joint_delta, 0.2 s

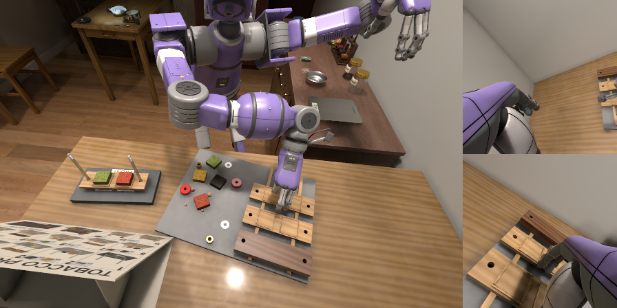R joints 125 4 -97 84 59 -98 113, 571 42 875, 0 0 -100, 82 -57 0, 83, tips 15 -2 124, 24 96 125, 7 96 125, -10 40 66. L joints 160 67 -70 106 96 -110 40, 419 300 1215, 0 0 -100, -100 0 0, 96, tips 15 12 123, 21 -106 124, 4 -106 125, -13 -107 122. Torso joints 333. Base. Camera 837 -228 1438, -61 22 -76, 29 96 4

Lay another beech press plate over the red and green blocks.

R499502499502497502501501t500500500i500500500m500500500r500500500 B500500500
